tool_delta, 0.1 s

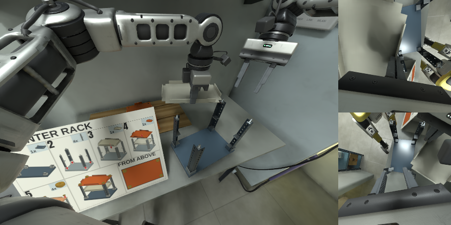R 243 184 309, -23 92 -31, -73 5 68, 44. L 86 253 330, 0 100 0, 2 0 -100, 2. Base. Camera 510, 0 69 72, 100 0 0

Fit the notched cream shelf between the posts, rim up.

R500500500 L532543491500500481498 B500500500
